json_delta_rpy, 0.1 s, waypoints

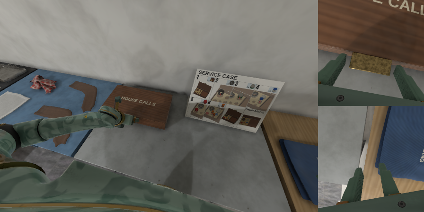R 321 -548 152, -1 0 -100, 40 -92 -1, 29. L 409 264 81, 53 -1 -85, 0 -100 1, 88. Base. Head 14 52. Camera 132 19 609, 60 16 -78, 25 -97 0

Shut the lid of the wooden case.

{"right": {"position": {"x": 0.9, "y": 0.0, "z": 0.2}}, "left": {"position": {"x": -30.2, "y": 4.0, "z": 51.6}, "rotation": {"roll": 0.6, "pitch": 5.5, "yaw": -2.8}}, "base": {"forward": 0.0, "left": 0.7, "turn_left": 0.0}, "head": {"pan": 0.0, "tilt": -1.0}}
